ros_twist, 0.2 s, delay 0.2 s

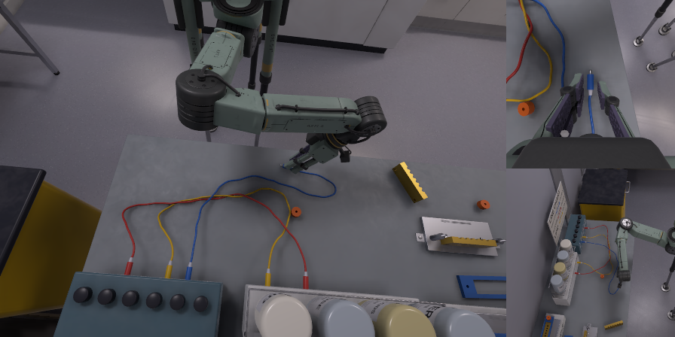R 596 127 36, -1 -47 -88, -89 41 -21, 23. Base. Camera 887 -87 697, -39 12 -91, 14 99 7

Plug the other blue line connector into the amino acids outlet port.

twist: {linear: {x: 0.002, y: -0.001, z: -0.014}, angular: {x: 0.00, y: 0.00, z: 0.00}}
gripper: {position: 0.023}
cmd_vel: {linear: {x: 0.000, y: 0.000}, angular: {z: 0.00}}
